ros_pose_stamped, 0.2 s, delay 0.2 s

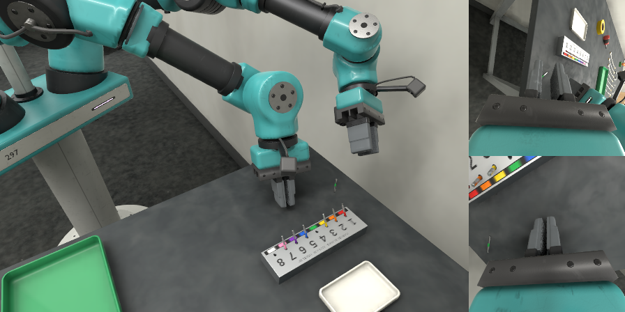R 819 28 20, 29 -27 -92, -67 -74 0, 5. L 912 172 76, 43 -69 -58, -35 -72 60, 17. Camera 995 -351 467, -46 62 -64, 83 56 -6
right_pose: {position: {x: 0.8187, y: 0.0279, z: 0.0196}, orientation: {x: 0.913, y: -0.353, z: 0.191, w: 0.076}}
right_gripper: {position: 0.0053}
left_pose: {position: {x: 0.9118, y: 0.1722, z: 0.0755}, orientation: {x: 0.886, y: -0.082, z: 0.277, w: 0.363}}
left_gripper: {position: 0.0169}

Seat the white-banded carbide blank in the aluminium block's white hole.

right_pose: {position: {x: 0.8193, y: 0.0279, z: 0.0190}, orientation: {x: 0.913, y: -0.353, z: 0.187, w: 0.076}}
right_gripper: {position: 0.0130}
left_pose: {position: {x: 0.9119, y: 0.1721, z: 0.0755}, orientation: {x: 0.886, y: -0.082, z: 0.277, w: 0.363}}
